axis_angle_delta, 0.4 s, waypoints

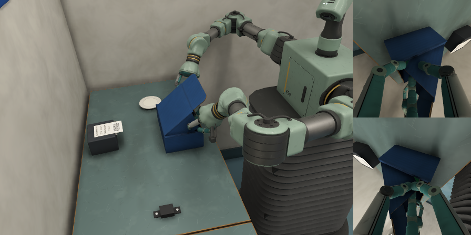R 462 -279 113, 41 56 -72, -89 43 -17, 1, tips 0 -8 146, 5 1 145, -11 6 150. L 457 -59 112, 42 -55 -72, 87 46 16, 31, tips 0 24 147, 21 -12 147, -20 -11 146. Base. Camera 630 785 796, -10 -80 -60, -98 17 -7

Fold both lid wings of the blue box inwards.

right position: 0.0 0.0 -0.1; rotation: 0.59 0.55 0.60 0.4; gripper: 0.2; thumb: 0.0 1.1 -0.7; index: -1.5 -0.7 -1.0; middle: 2.2 -1.3 -1.5
left position: -3.1 2.7 2.8; gripper: 1.9; thumb: 0.0 -0.3 -0.1; index: -0.5 0.2 -0.1; middle: 0.3 0.2 0.0
base: 0.0 0.0 0.0
